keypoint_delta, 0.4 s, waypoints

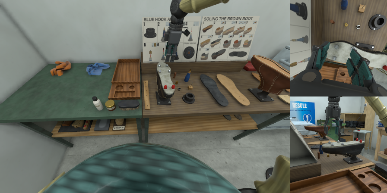R 150 284 585, -1 100 7, -8 7 -99, 60. Camera 501, 0 75 66, 100 0 0

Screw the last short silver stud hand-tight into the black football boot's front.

R506448440495475546494507551
